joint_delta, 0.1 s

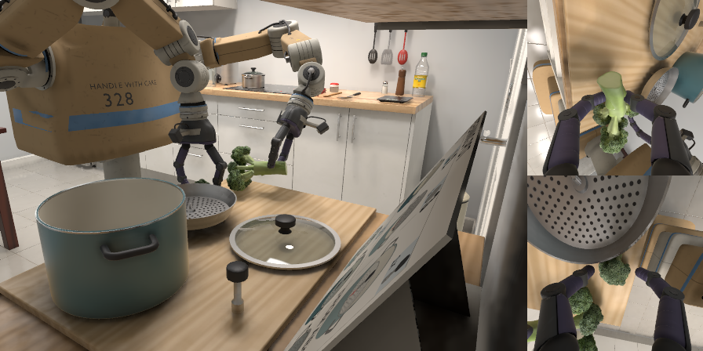R joints 126 -7 -119 107 -52 19 15, 335 -45 47, 9 -2 -100, -99 -14 -9, 61, tips 0 -39 146, 0 38 147. L joints 107 27 -113 85 -41 35 -96, 447 83 80, -8 -60 -80, 22 -79 57, 21, tips 0 19 145, 0 -19 146. Torso joints 454. Base. Camera 870 -644 341, -50 80 -32, 85 53 2

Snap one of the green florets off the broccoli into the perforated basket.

R494496490501508488503501t500500500i500500500 L501500500499499502500485t500469483i500543473 B500500500
